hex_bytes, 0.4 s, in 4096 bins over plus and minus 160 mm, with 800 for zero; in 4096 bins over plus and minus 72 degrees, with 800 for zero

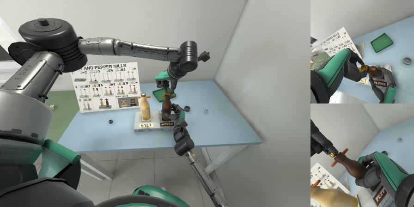R 59 421 392, -63 14 77, 77 0 63, 47, tips 15 13 124, 20 75 125, 4 75 125, -13 75 122, -28 90 109. L 53 307 397, 2 100 0, 51 -1 -86, 10, tips 14 -29 124, 15 -63 125, 7 -45 63, -10 -42 56, -22 -41 51. Base. Head 21 40. Camera 533, -2 70 72, 100 3 0

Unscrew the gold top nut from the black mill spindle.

800800800800800800A9B8008008008008008008008008008008008008008008007FD7FF7FB8077FF778FFF8117F47F58008008008008008007FF7F17F0800800800800800800800800
